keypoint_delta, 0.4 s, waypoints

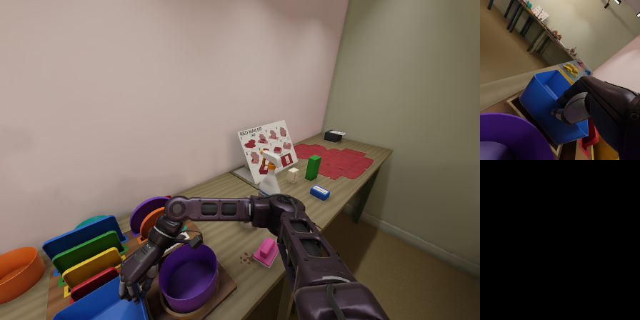R -225 444 214, -17 96 -23, -57 -29 -77, 0, tips 13 32 104, 16 44 106, 3 42 103, -11 38 102, -22 39 91. Base. Head -42 26. Camera 548, 0 44 90, 100 0 0

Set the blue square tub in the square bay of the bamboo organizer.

R504508505491498492492496492t499522490i501485494m500498499r501497498l499501500
